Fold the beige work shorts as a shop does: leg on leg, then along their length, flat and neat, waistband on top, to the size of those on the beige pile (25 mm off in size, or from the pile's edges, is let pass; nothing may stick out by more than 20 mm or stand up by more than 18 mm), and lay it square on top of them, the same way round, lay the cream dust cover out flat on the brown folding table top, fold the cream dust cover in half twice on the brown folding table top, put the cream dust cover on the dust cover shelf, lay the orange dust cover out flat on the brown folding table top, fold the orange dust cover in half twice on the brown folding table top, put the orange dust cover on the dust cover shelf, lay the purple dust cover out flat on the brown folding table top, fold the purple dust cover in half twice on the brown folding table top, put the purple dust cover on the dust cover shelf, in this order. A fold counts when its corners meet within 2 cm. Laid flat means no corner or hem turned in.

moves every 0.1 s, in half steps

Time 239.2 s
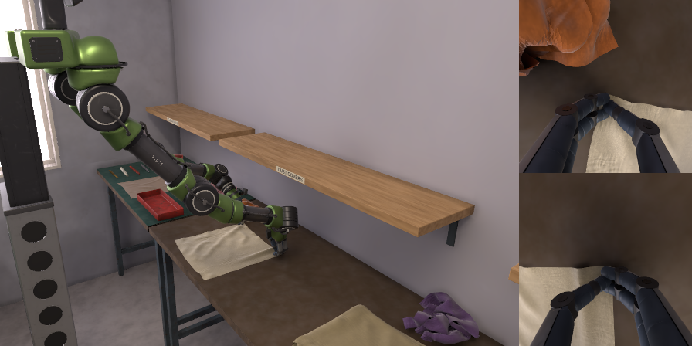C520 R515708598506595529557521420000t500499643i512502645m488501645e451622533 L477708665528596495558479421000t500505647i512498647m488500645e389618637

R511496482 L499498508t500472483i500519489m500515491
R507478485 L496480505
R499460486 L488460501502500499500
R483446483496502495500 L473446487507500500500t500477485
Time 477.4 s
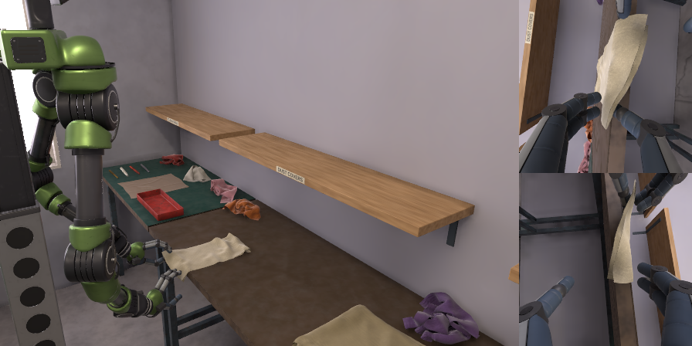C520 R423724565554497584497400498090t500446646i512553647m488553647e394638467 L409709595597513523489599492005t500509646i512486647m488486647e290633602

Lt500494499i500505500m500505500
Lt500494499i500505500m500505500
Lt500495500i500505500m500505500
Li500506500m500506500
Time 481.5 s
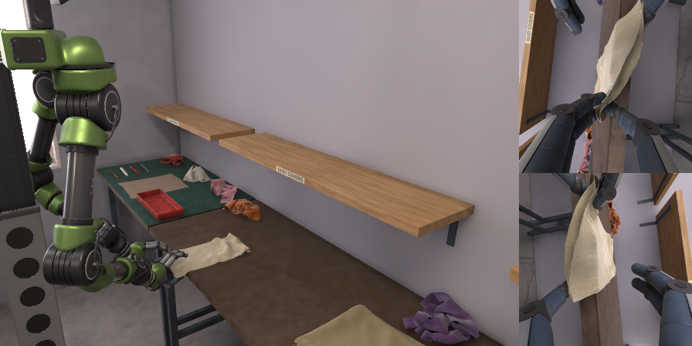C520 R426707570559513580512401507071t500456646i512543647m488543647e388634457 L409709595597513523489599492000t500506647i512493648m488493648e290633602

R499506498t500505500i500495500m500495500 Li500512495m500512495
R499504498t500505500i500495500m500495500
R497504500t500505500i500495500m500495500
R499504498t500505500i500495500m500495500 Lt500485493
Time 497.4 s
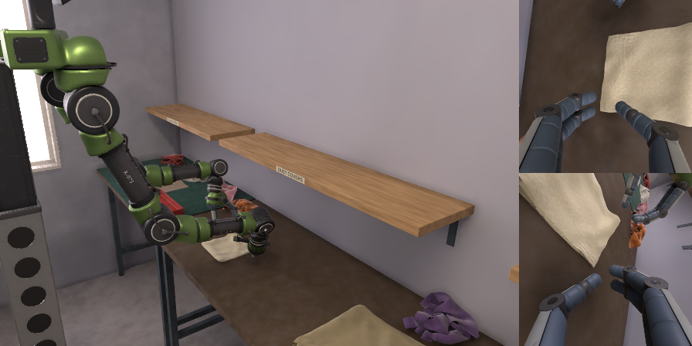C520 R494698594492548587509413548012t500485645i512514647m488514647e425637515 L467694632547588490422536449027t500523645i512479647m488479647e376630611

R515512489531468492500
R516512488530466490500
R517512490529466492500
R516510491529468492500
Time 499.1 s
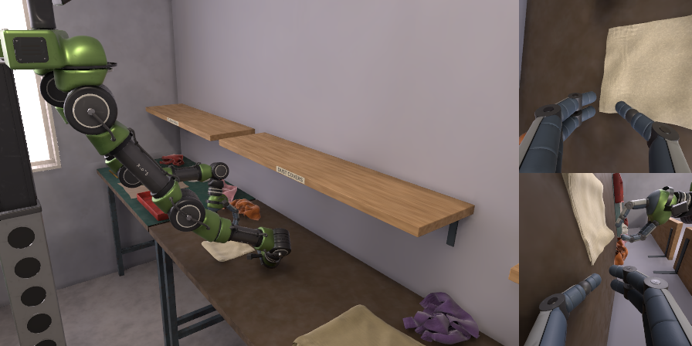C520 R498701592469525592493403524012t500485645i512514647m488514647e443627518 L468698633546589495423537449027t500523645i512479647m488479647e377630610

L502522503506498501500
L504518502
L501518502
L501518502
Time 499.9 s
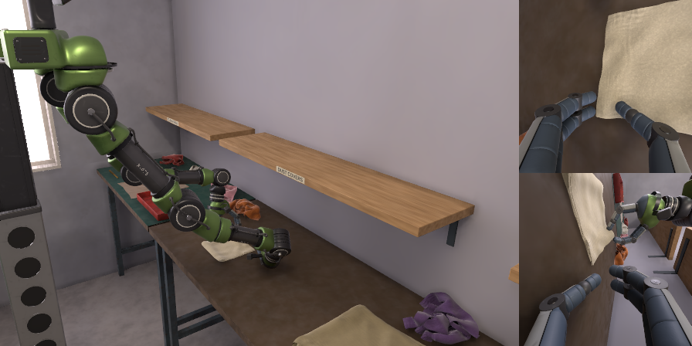C520 R498701592469525592493403524012t500485645i512514647m488514647e443627518 L469704633546589497423538449027t500523645i512479647m488479647e379628611

hold
L498502501500500500500
L497500500
hold
hold
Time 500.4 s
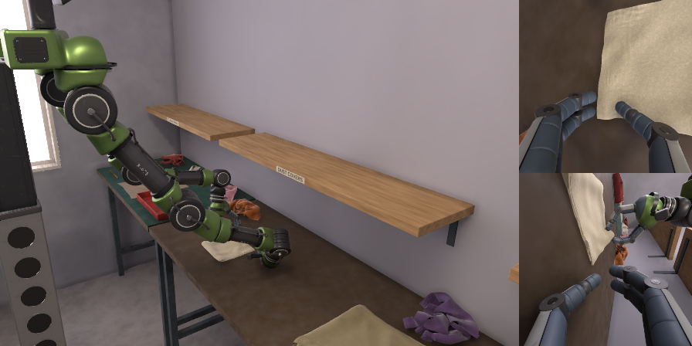C520 R498701592469525592493403524012t500485645i512514647m488514647e443627518 L469705634546589497423538449027t500523645i512479647m488479647e380628611

L496486498
L496472498
L495462496
L492458496
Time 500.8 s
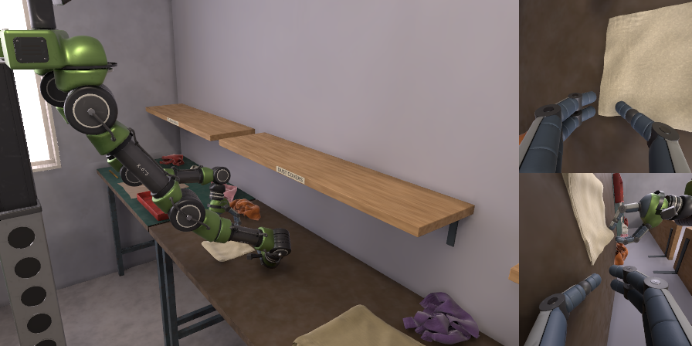C520 R498701592469525592493403524012t500485645i512514647m488514647e443627518 L469701633546589497423538449027t500523645i512479647m488479647e379629611

L492456496
L493458497
L496468498
hold
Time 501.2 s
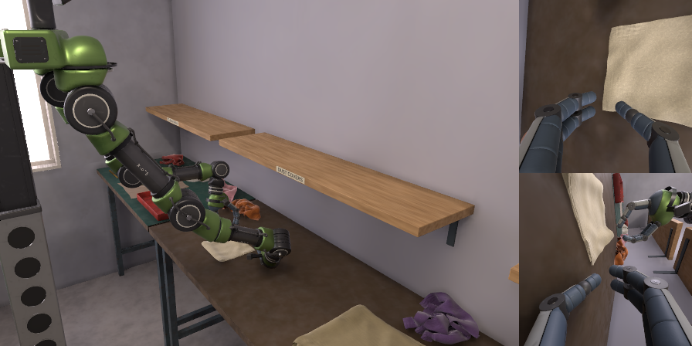C520 R498701592469525592493403524012t500485645i512514647m488514647e443627518 L468695633546589497423538449027t500523645i512479647m488479647e377630610

hold
hold
hold
L506498508502500499500
L515500517502500496500
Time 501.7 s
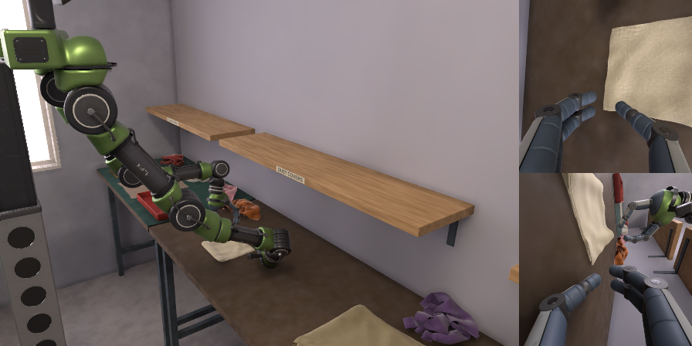C520 R498701592469525592493403524012t500485645i512514647m488514647e443627518 L469695633546589497423538449027t500523645i512479647m488479647e377630610

L524500522504500495500
L525502524
L517508517502500496500
L506514508
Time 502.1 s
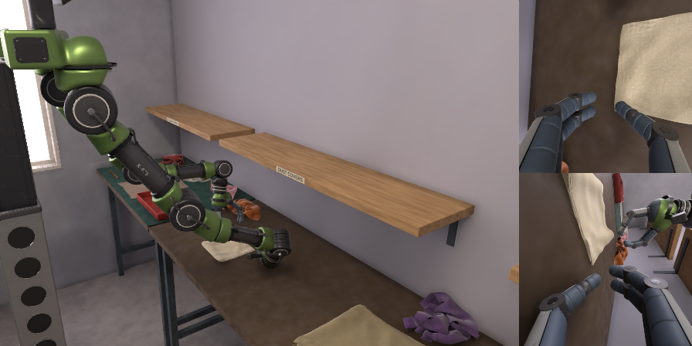C520 R498701592469525592493403524012t500485645i512514647m488514647e443627518 L473696637548588498424541450027t500523645i512479647m488479647e380628612

L498520501
L493520497
L491522494
L490522493
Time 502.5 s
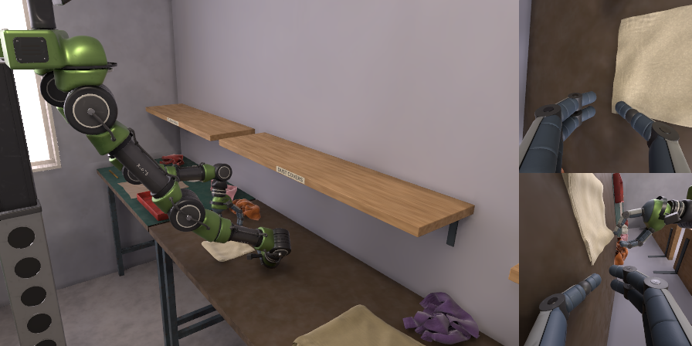C520 R498701592469525592493403524012t500485645i512514647m488514647e443627518 L472700636548588499424541450027t500523645i512479647m488479647e380628612

L490520493
L487518492
L488516494
L488514494
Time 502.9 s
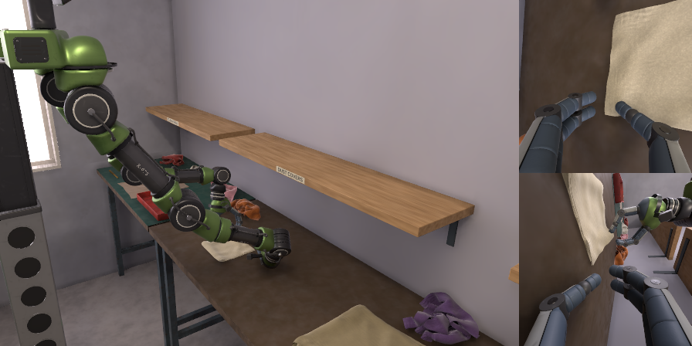C520 R498701592469525592493403524012t500485645i512514647m488514647e443627518 L471703635548588499424541450027t500523645i512479647m488479647e379628611

L491514494
L491512494
hold
L496504498
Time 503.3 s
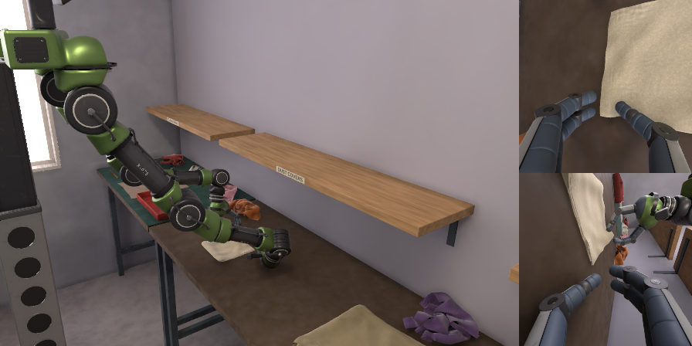C520 R498701592469525592493403524012t500485645i512514647m488514647e443627518 L470705635548588499424541450027t500523645i512479647m488479647e378629611

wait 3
L497498500
hold
L497492500
L496480498
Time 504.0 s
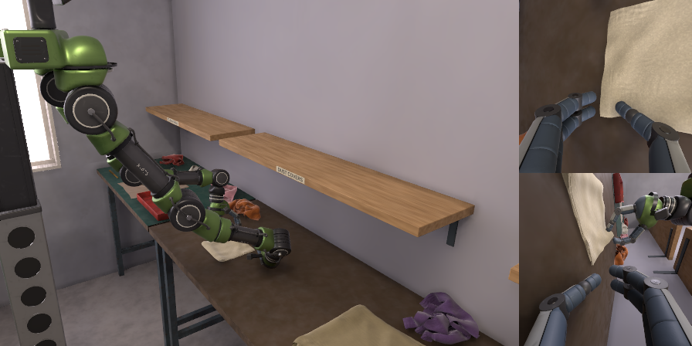C520 R498701592469525592493403524012t500485645i512514647m488514647e443627518 L470704635548588499424541450027t500523645i512479647m488479647e378629611

L493468497
L492460496
L492456496
L492456496
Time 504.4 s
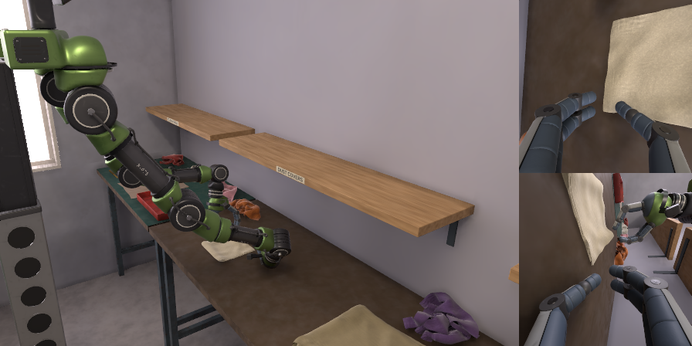C520 R498701592469525592493403524012t500485645i512514647m488514647e443627518 L469699634548588499424541450027t500523645i512479647m488479647e376630610

L493464497
L496476498
hold
hold
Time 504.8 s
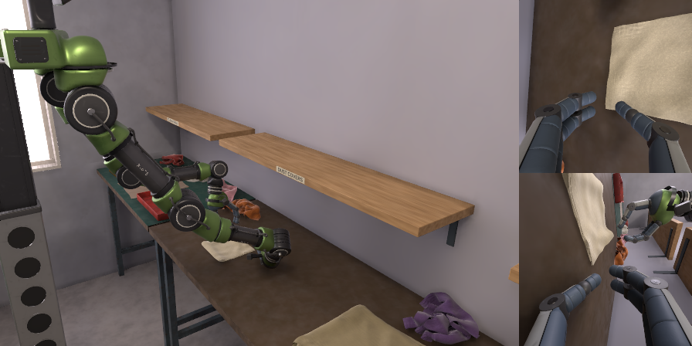C520 R498701592469525592493403524012t500485645i512514647m488514647e443627518 L469695634548588499424541450027t500523645i512479647m488479647e375631610

hold
hold
L488500474504498505500t500495500i500505500m500505500
L478502449507496510500
L469504426509496513500t500495500i500506500m500505500
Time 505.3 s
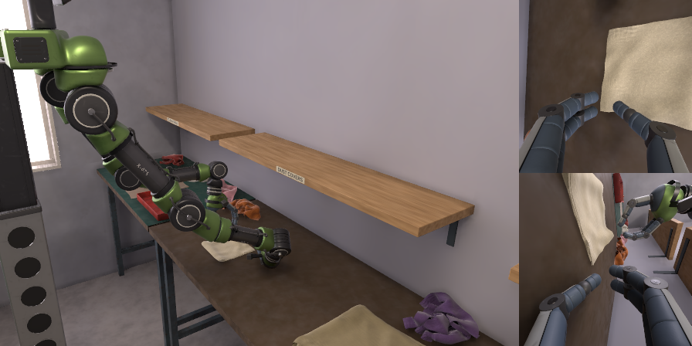C520 R498701592469525592493403524012t500485645i512514647m488514647e443627518 L467695630546589501423540450019t500518645i512482647m488483647e374632608

L466506419512496513500t500495500i500506500m500505500
L466506416512496513500t500495500i500506500m500505500
L466506416511496515500t500495500i500505500m500505500
L466506416511496515500t500498499i500502499m500502499
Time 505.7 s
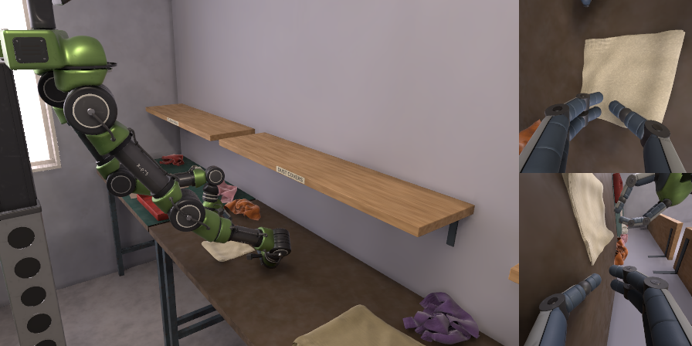C520 R498701592469525592493403524012t500485645i512514647m488514647e443627518 L462696617539592508421537450008t500513645i512489647m488488647e370635601

L470508421511496515500t500494498i500506498m500505498
L475514442t500498499i500503499m500502499
L483522466505498506500t500493497i500506498m500505498
L491528484t500490496i500508497m500508497
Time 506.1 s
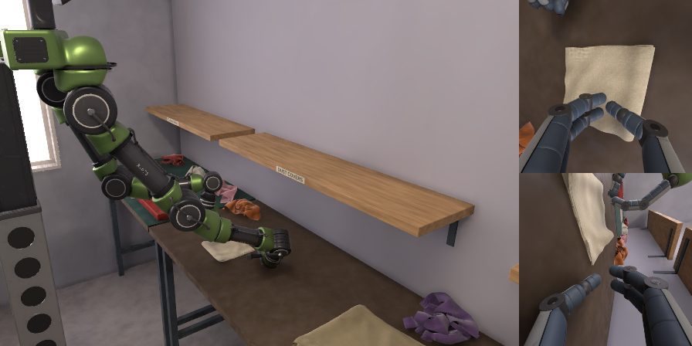C520 R498701592469525592493403524012t500485645i512514647m488514647e443627518 L458699608533593512420535451000t500507643i512494645m488492645e368636597

L494532495t500490495i500508496m500508497
L496534498t500506503i500495502m500497502
L496532498t500507504m500495503
L496532498
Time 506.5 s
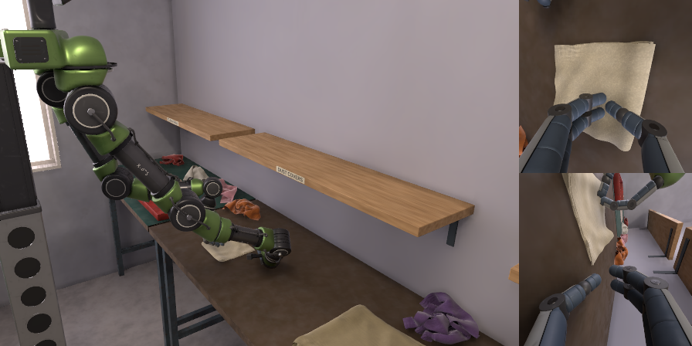C520 R498701592469525592493403524012t500485645i512514647m488514647e443627518 L458704608533594512420535451001t500510645i512492646m488492646e368636596

L496530498
L496522498
hold
hold
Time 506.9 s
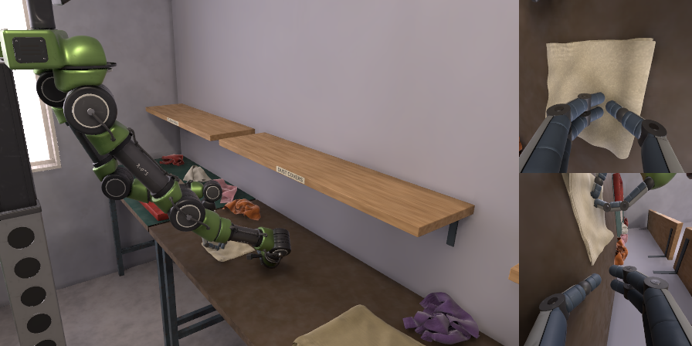C520 R498700592469525592493403524012t500485645i512514647m488514647e443627518 L457707607533594512420535451001t500509645i512490646m488490646e368636596

Lt500502501
R498498501 L498504501t500503501
Lt500504502
Lt500505502
L494504499
L491504494t500506502
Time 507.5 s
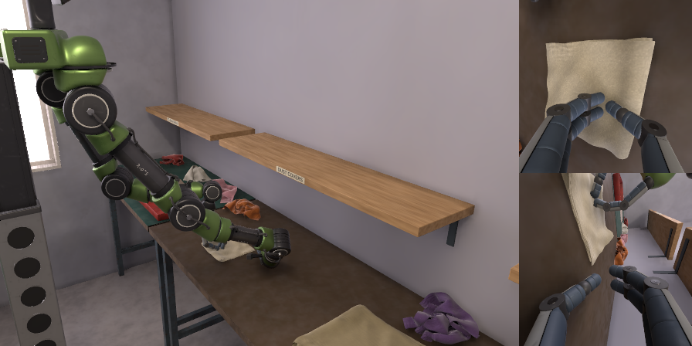C520 R498700592469525592493403524012t500485645i512514647m488514647e443627518 L457707607533594512420535451001t500509644i512490646m488490646e368636596

L487504492
L486504491t500507503
L483504490
L482504489t500508503
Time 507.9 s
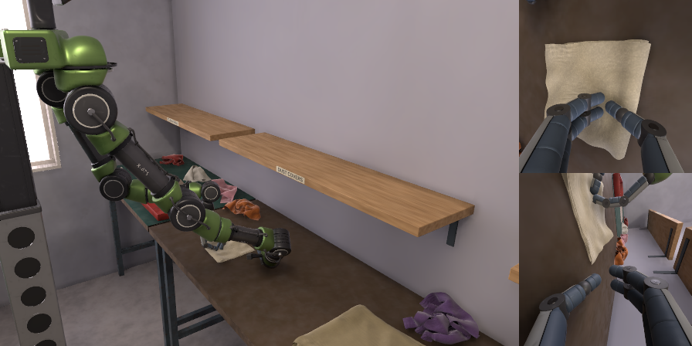C520 R498700592469525592493403524012t500485645i512514647m488514647e443627518 L456707606533593513420535451001t500508644i512490646m488490646e366637596

L484504492
Lt500509503
Lt500510504
hold
Lt500511504
hold
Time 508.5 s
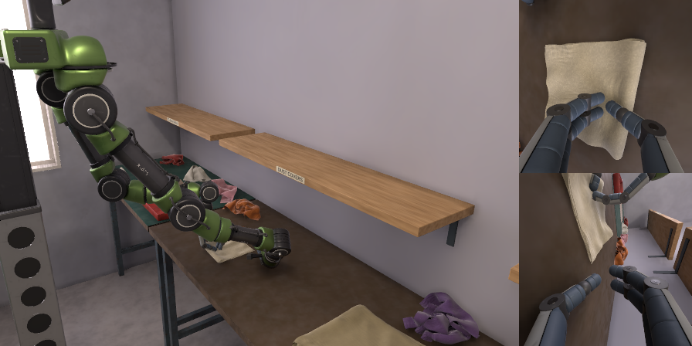C520 R498700592469525592493403524012t500485645i512514647m488514647e443627518 L455707605534593513420535451002t500509645i512490646m488490646e365638595

hold
L492502499t500512504
L494500499
L497500502
L502502506t500511503
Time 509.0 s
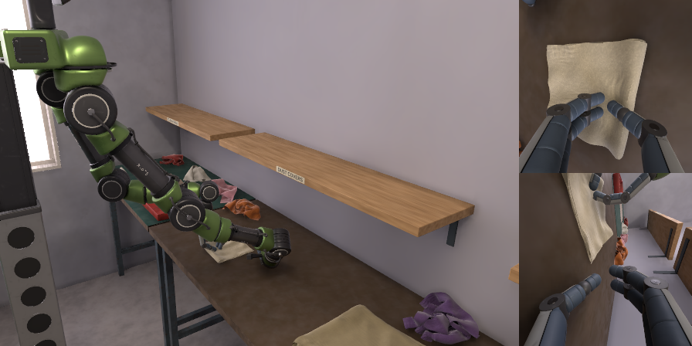C520 R498700592469525592493403524012t500485645i512514647m488514647e443627518 L455707605534593513420535451004t500511646i512490646m488490646e365638595

L506502508
L507502510
L508504511
L508504511t500506502
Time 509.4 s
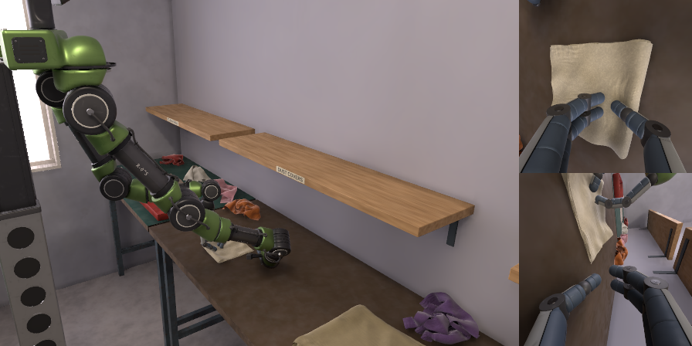C520 R498700592469525592493403524012t500485645i512514647m488514647e443627518 L457706606533594512420535451009t500517647i512490646m488490646e367637596

L507494510t500503501
L503482508t500502501
L501470504t500500501
L498460501t500497499
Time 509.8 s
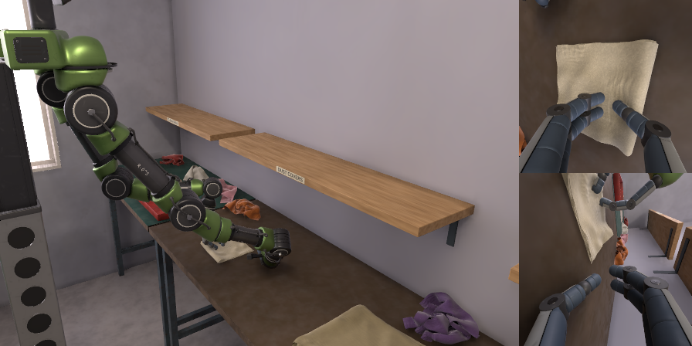C520 R498701592469525592493403524012t500485645i512514647m488514647e443627518 L458704608533594512420535451011t500518648i512490646m488490647e368636596

L496456498t500494498
L495458496t500494498
L496468498
hold
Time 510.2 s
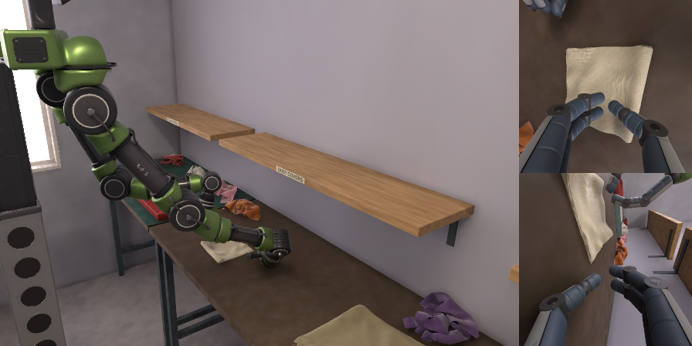C520 R498700592469525592493403524012t500485645i512514647m488514647e443627518 L457698607533594512420535451005t500512646i512490646m488490647e367637596

hold
hold
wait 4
L497500502
hold
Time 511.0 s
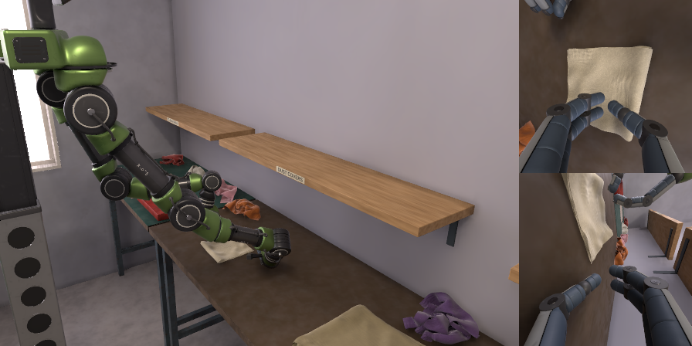C520 R498701592469525592493403524012t500485645i512514647m488514647e443627518 L457697607533594512420535451005t500512646i512490646m488490647e367637596

hold
L497500500
hold
hold
R475498486499502498500 L482498506497504492500t500507499i500491500m500491500
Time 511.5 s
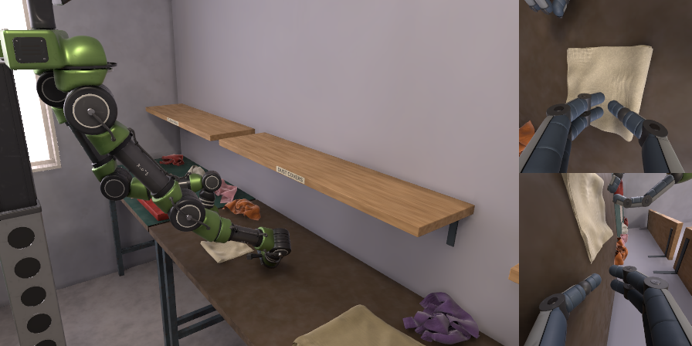C520 R498700592469525592493403524012t500485645i512514647m488514647e443627518 L457697607533594512420535451005t500512646i512490646m488490647e367637596

R454498471499506498500 L464496511494508482500t500509499i500490500m500490500
R435498458497508500500 L449494518492512476500t500508500m500491500
R427494454497508500500 L441492518493512473500
R426494452497508500500 L441492518492514471500
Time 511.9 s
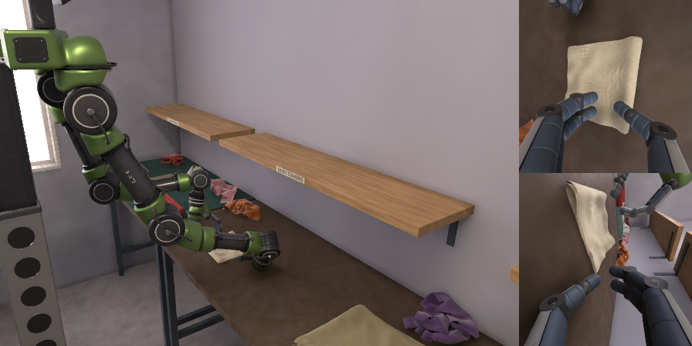C520 R489700586473527592493404526012t500485645i512514647m488514647e429635512 L450697610545589506422542454023t500521646i512481646m488480647e356640596

R426496452497510500500 L442494519492514471500
R429498453499510498500 L444496518492514471500
R432500453499510498500 L446494517493512473500
R448498466 L459494512
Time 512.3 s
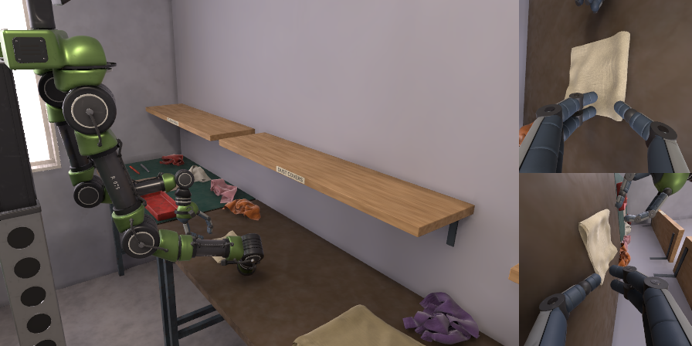C520 R478700579478529593494404528012t500485645i512514647m488514647e413641505 L442696612558582499426552457024t500521646i512480646m488480647e342643594

L475496506497506490500
R487498492 L490498503
hold
hold
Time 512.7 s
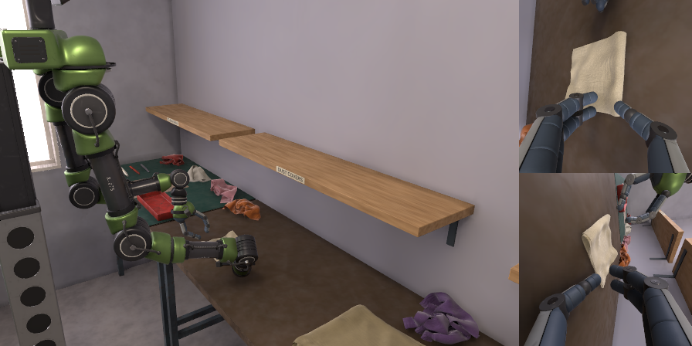C520 R476700577479529593494404528012t500485645i512514647m488514647e408642504 L441695613560580497427553458024t500521646i512480646m488480647e338643593

hold
L499500496497486502500t500504500i500496500m500496500
L501502492493474507500t500512500i500488500m500488500
L505502486490462510500i500488500
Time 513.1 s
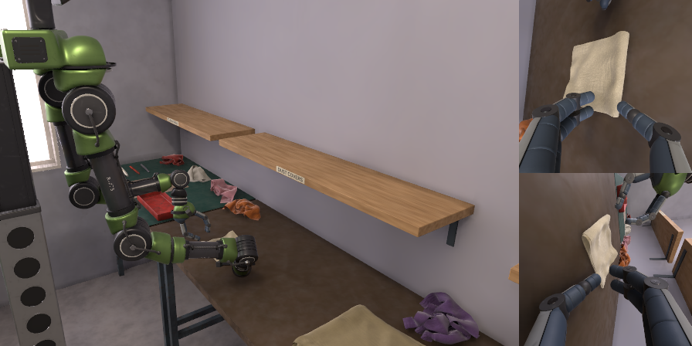C520 R476700577479529594494404528012t500485645i512514647m488514647e408642504 L441696612559581500429551451037t500528646i512474647m488473647e338644593

L507504485488458511500
L507504485488458511500
L507502485488458511500
L507502485488458511500
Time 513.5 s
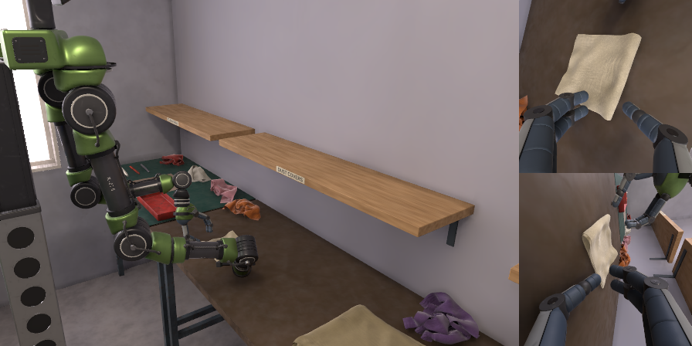C520 R476700577479529594494404528012t500485645i512514647m488514647e408642504 L442696610552585508440543433048t500533646i512468646m488468647e340643593

L507502485488456511500
L507502485488456511500
L507502485488458511500
L508504487488458511500
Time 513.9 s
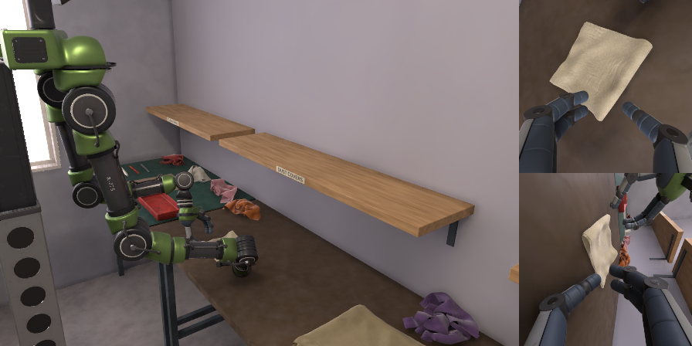C520 R476700577479529594494404528012t500485645i512514647m488514647e408642504 L443697608544589514455536418048t500533646i512468646m488468647e342643593

L508504487488458511500
L508504487488458511500
L508502487488456511500
L505502486488456511500
